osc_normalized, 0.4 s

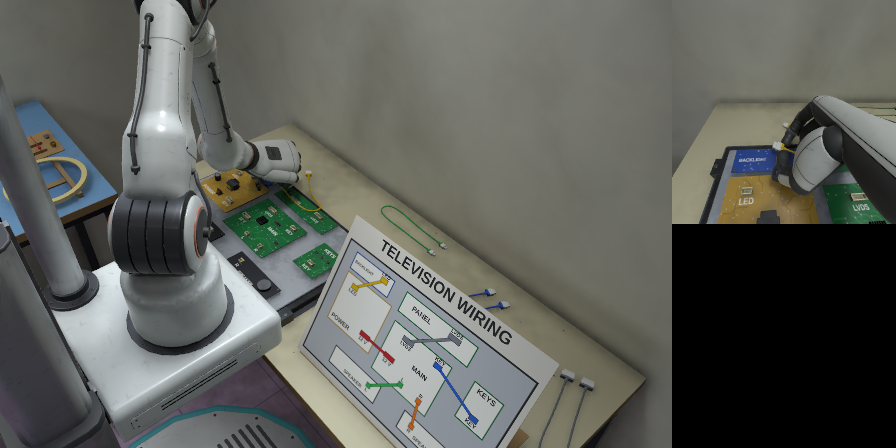R 507 401 45, 19 49 -85, 94 -35 1, 2, tips 25 49 154, 26 81 157, 9 64 89, -15 61 80, -31 60 72. Base. Camera -142 -636 967, 47 57 -67, 77 -64 0

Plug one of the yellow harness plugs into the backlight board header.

[0.002, 0.002, 0.013, 0.001, -0.008, 0.007, 1.00, 0.004, 0.015, -0.005, 0.001, -0.009, -0.002, 0.000, -0.007, 0.019, 0.003, -0.010, 0.015, 0.003, -0.009, 0.016, 0.000, 0.000, 0.000]
